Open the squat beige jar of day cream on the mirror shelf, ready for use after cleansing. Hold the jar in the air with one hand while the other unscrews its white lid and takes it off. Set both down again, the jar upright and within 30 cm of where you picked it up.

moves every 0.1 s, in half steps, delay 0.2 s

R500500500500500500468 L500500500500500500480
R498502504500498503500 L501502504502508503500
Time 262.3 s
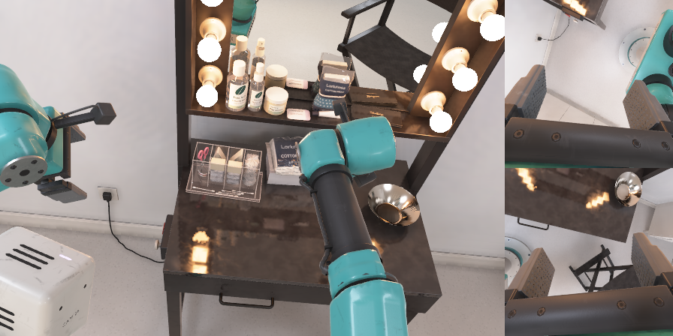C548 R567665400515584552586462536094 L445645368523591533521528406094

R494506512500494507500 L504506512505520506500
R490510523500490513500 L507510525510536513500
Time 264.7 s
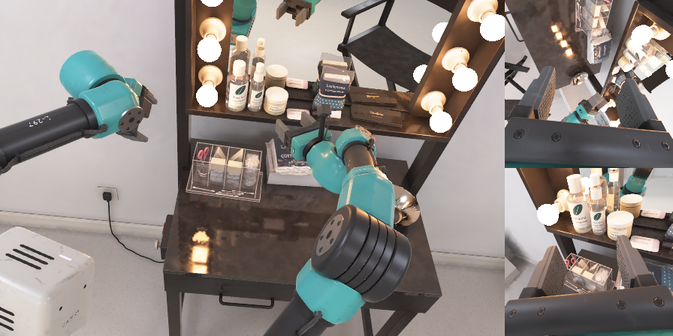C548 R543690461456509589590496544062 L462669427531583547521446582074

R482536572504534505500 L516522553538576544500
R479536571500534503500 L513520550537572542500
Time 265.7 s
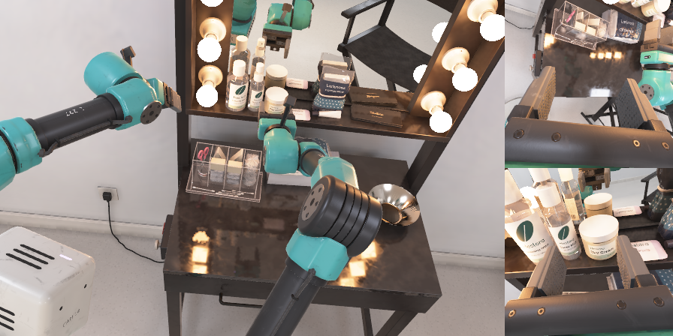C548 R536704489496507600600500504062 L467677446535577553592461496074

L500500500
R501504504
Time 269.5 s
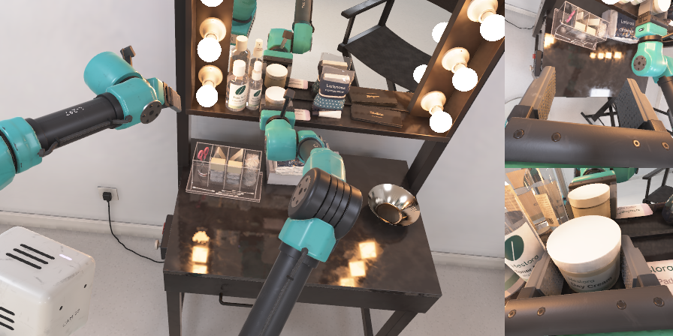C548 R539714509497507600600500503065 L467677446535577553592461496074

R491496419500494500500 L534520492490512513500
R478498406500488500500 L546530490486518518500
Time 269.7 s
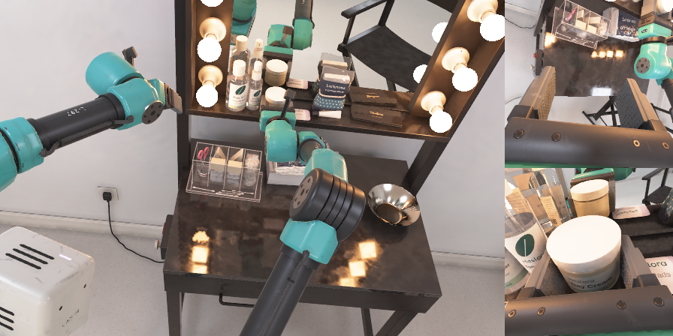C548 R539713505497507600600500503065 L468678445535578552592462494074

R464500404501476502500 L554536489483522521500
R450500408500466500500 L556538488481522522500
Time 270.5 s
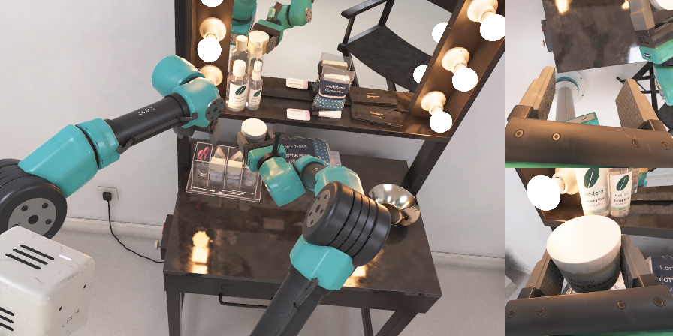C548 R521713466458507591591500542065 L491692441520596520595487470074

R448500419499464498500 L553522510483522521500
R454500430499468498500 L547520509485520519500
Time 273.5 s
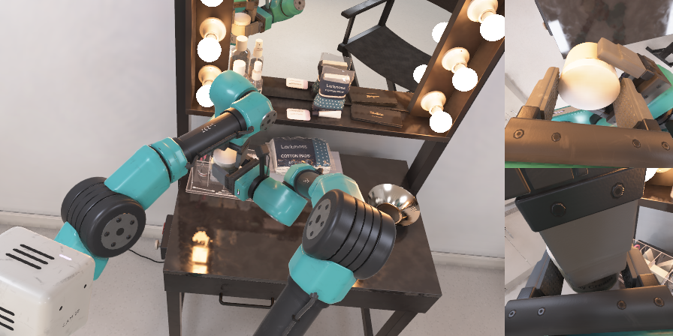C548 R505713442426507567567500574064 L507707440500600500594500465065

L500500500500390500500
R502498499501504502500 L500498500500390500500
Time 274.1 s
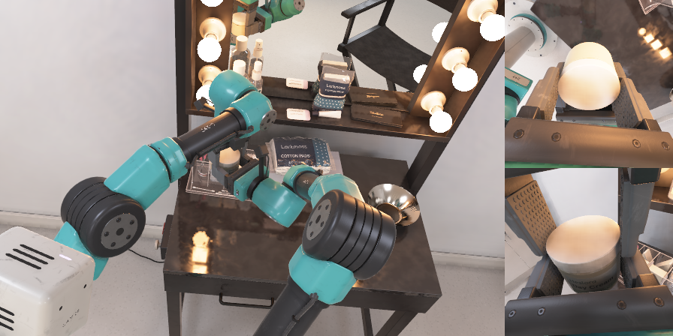C548 R505713442428507569569500572064 L507706440500600500569500573065

L500502500500396500500
L500502503500394500500
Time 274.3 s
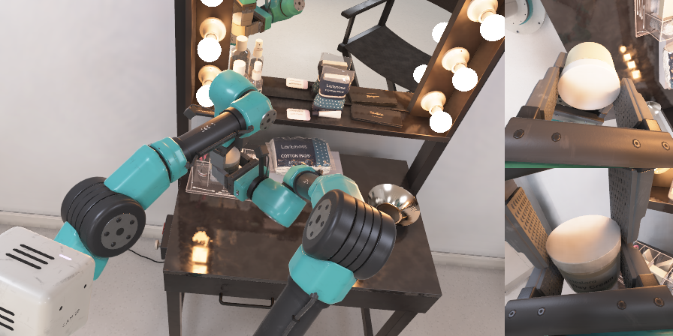C548 R505713442428507569569500572064 L507706440500600500535500594065

L498502501500394500500
L498502501500394500500
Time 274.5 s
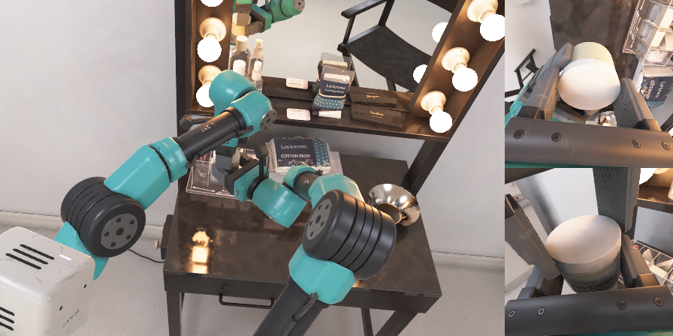C548 R505713442428507569569500572064 L507706440500600500496500600065

R502498499 L500502500501394502500
L501502502501394502500
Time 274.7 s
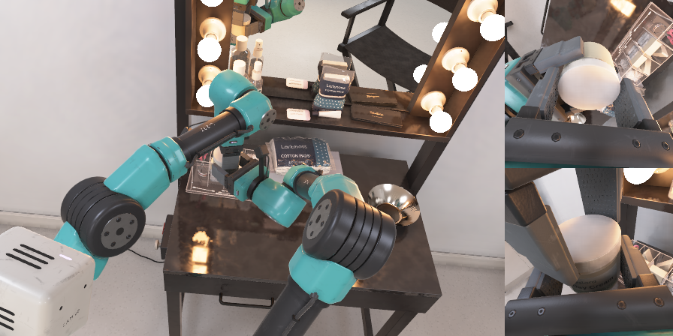C548 R504713442428507569569500572064 L507706440501600500467501595065

L498502501500394500500
L498502501500394500500
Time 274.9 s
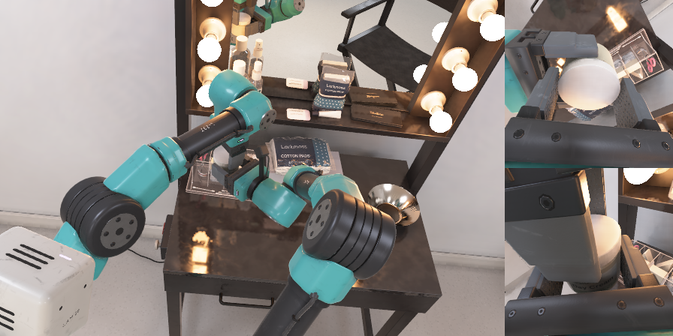C548 R505713442428506569569500572064 L507706440500600500433500574065

L498502501498394501500
L500502500498398501500
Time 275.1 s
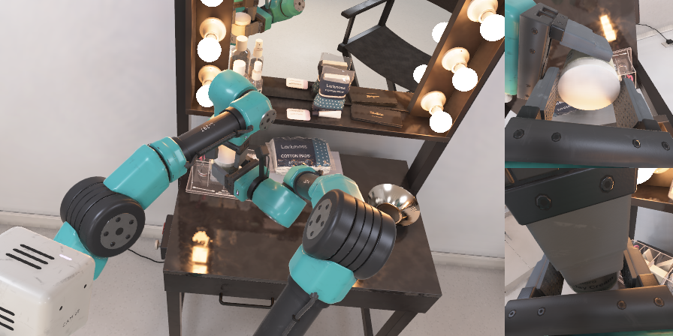C548 R505713442428507569569500572064 L507706440501600500410501543065

L498502501501412502500
L498502501501436502500
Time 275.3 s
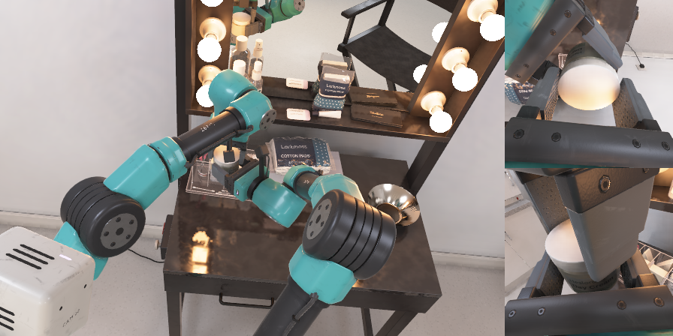C548 R505713442428507569569501572064 L507706440501600500400501504065

L498494501498464501500
L500488500
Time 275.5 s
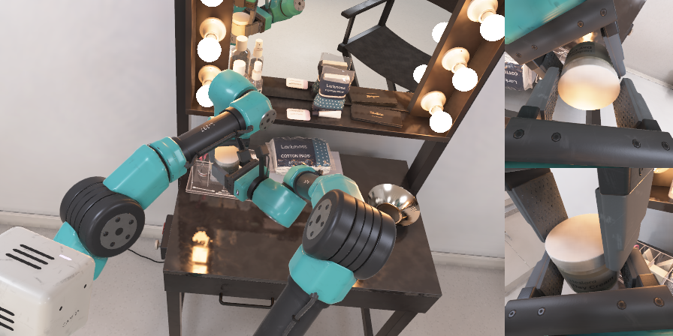C548 R505713442428507569569500572064 L507706440500600500404501470065

L500488500
hold
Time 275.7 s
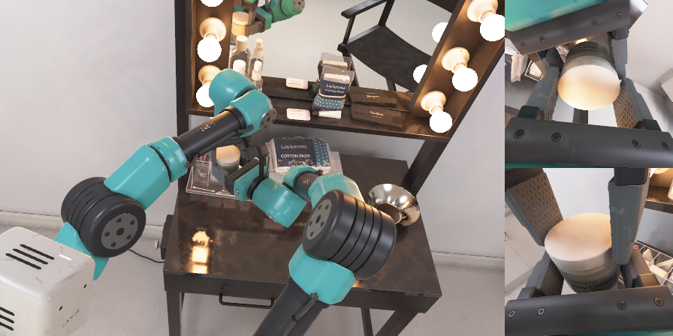C548 R505713442428507569569500572064 L507705440500600500406500465065

hold
hold
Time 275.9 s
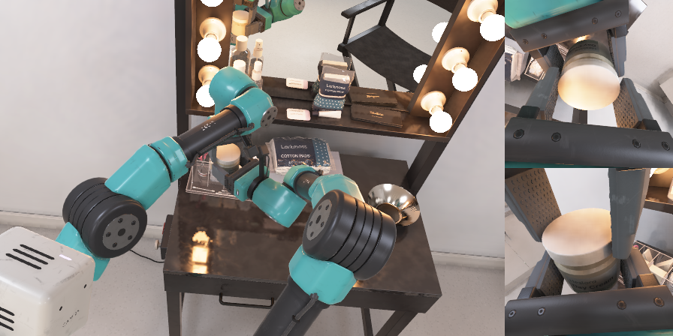C548 R505713442428507569569500572064 L507704440500600500406500465065

L496484498
R501500502 L491472494
R507500512500504500500 L473474488
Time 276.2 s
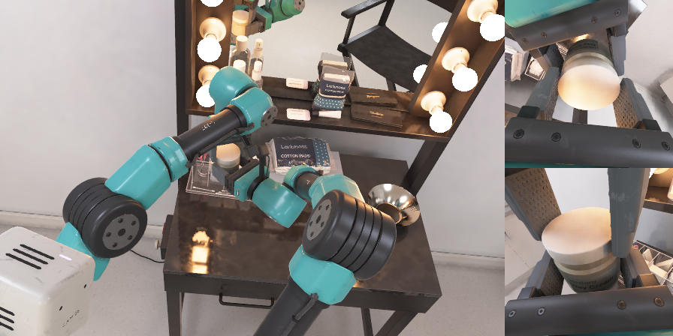C548 R505713442428507569569500572064 L507704440500600500406500465065

R514500525500510500500 L457488480
R525498539500518500500 L445496474
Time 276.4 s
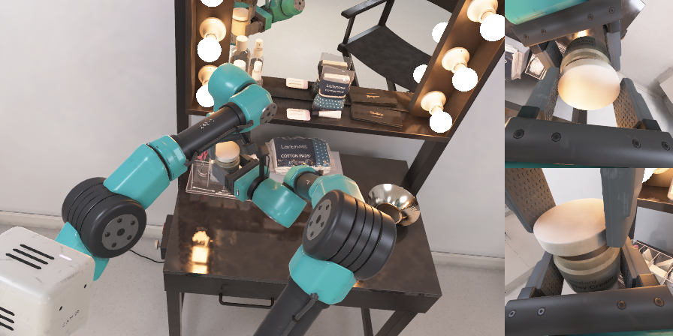C548 R505713442428507569569500572064 L506701439500600500406500466065

R535498556500524500500 L447512473
R545500572500530500500 L455546477
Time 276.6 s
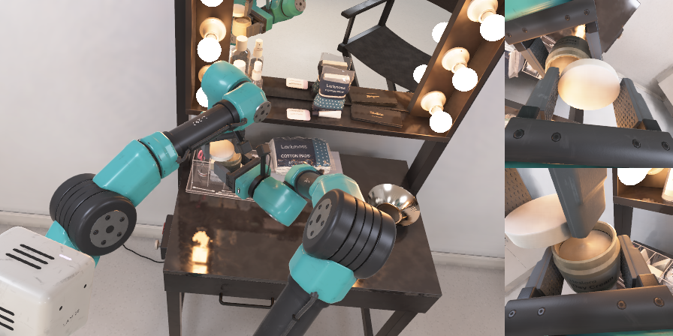C548 R506713445430507571571500570064 L501700437500600500406500466065

R552500581500536500500 L467580483
R556498586500538500500 L484600489
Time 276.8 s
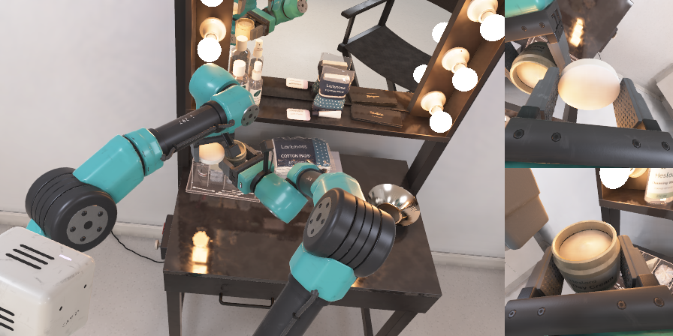C548 R511713452439507579579500561064 L494702434500600500406500466065

R558498589500540500500 L498608497
R561500590501540502500 L506612501
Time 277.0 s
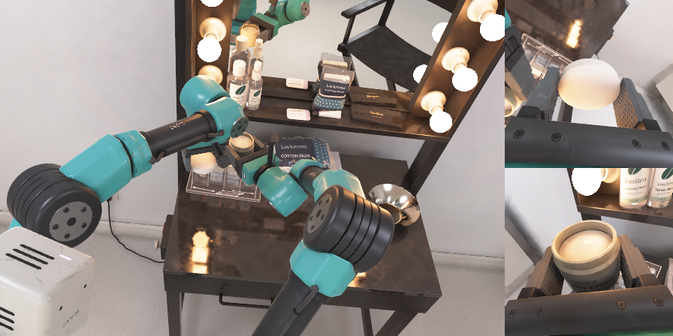C548 R516713459447507584585500553064 L491709432500600500406500466065

R560498588501540502500 L508612501
R560498588500540500500 L510610500
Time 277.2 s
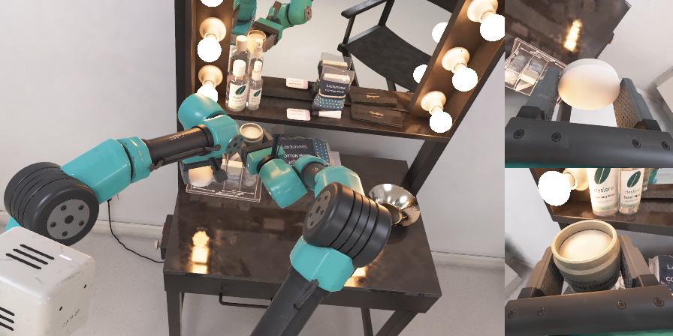C548 R522713469460507591591500540064 L491721432500600500406500466065

R556500590500538500500 L508612501
R545502592502530499500 L510612503
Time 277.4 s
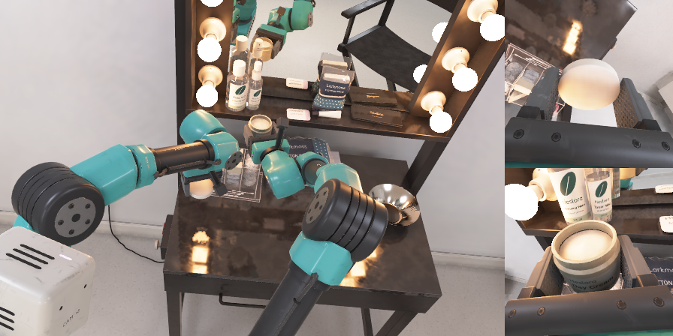C548 R528713478473507596596501527064 L492733432500600500406500466065

R531502590502520499500 L508610501
R518502579500512500500 L508612501
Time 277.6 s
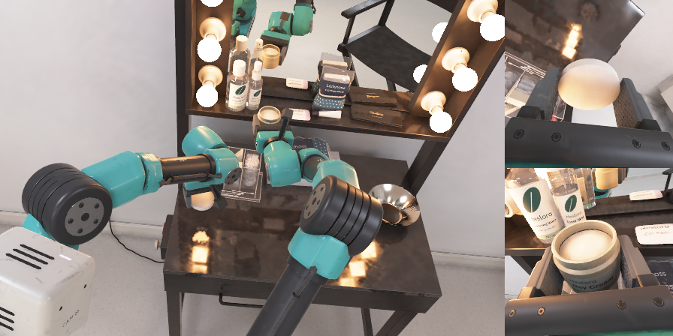C548 R536713491490507599599500510064 L493749432500600500406500466065

R507502562 L508612501
R501504544 L508614501
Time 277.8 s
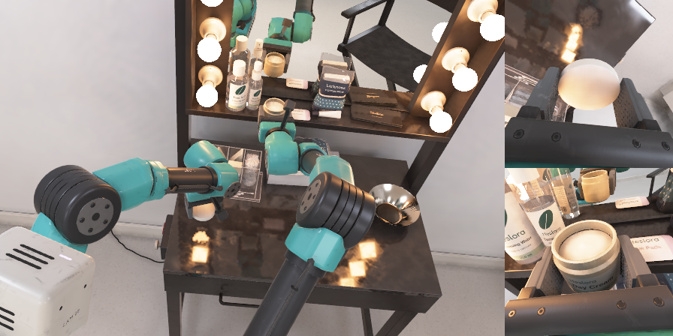C548 R539713500496507600600500504064 L494761432500600499406500466065

R499504528 L508606501
R499508518 L506596501
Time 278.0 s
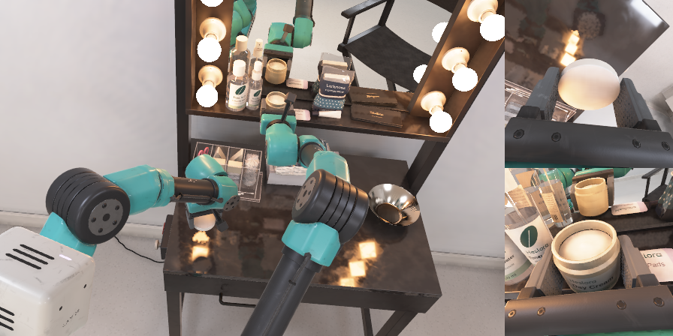C548 R539714506497507600600500503064 L495773432500600499406500466065

R500510510 L503578500
R500510503 L502552499
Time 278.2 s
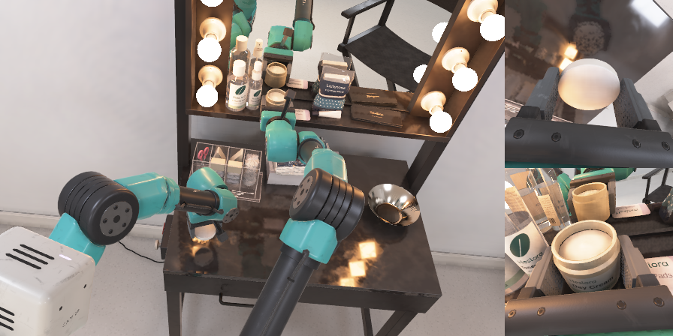C548 R539715508497507600600500503064 L496782432500600499406500466065

R500504500 L502534499
L500524500
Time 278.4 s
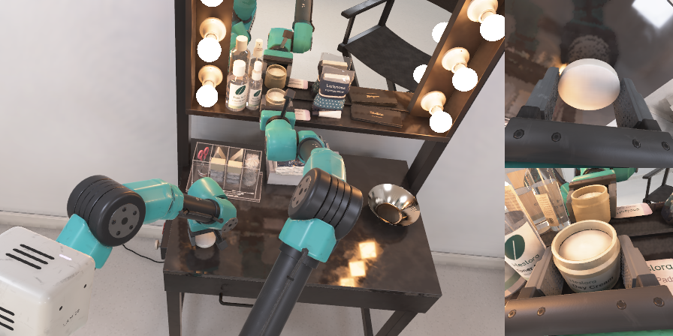C548 R539716510497507600600500503064 L496792432500600500406500466065

L498518501
L498512501
